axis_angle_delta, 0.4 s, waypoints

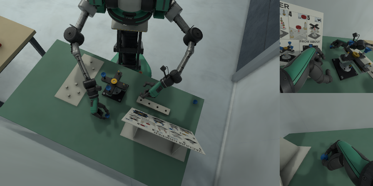R 754 -96 33, 29 70 -65, 92 -39 0, 5, tips 16 34 124, 16 63 125, 6 44 71, -10 40 63, -21 40 56. L 602 110 125, -25 -73 -63, -95 33 0, 24, tips 16 -20 107, 17 -74 107, 7 -44 74, -9 -40 66, -21 -39 59. Base. Camera 983 50 1004, -38 5 -92, -4 100 8

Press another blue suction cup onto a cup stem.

right position: -0.7 0.2 7.1; rotation: 0.05 -0.07 -1.00 6.7; gripper: 0.0; thumb: 0.1 1.1 -0.3; index: 0.1 -1.1 -0.3; middle: 0.0 0.0 -0.4; ring: 0.0 0.0 -0.4; little: 0.0 0.0 -0.3
left position: 0.0 0.0 0.0; gripper: 2.5; thumb: 0.1 0.1 0.0; middle: 0.0 0.0 -0.1; ring: 0.0 0.0 -0.1; little: 0.0 0.0 0.0
base: 0.0 0.0 0.0
